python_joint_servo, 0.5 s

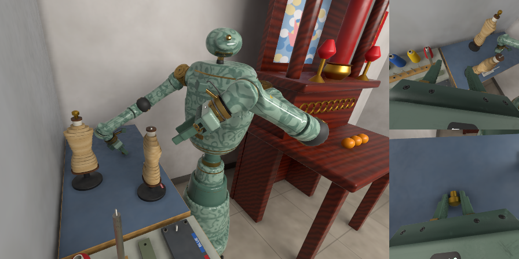R joints 41 36 -44 56 108 -136 -119, 380 -390 816, -55 1 -84, 3 100 0, 27. L joints 76 62 -50 103 120 -78 10, 537 245 1236, 48 -59 -64, -77 -63 1, 58. Torso joints 405. Base. Camera 888 606 1485, -69 -60 -42, -68 73 8
right.servo_j([0.715, 0.633, -0.773, 0.982, 1.893, -2.370, -2.074])
right.gripper.move(0.027)
left.servo_j([1.323, 1.077, -0.872, 1.803, 2.086, -1.363, 0.166])
left.gripper.move(0.058)
torso.move(0.405)
base.move(0.000, 0.000, 0.000)

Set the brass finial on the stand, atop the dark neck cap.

right.servo_j([0.716, 0.660, -0.781, 1.033, 1.946, -2.401, -2.028])
right.gripper.move(0.024)
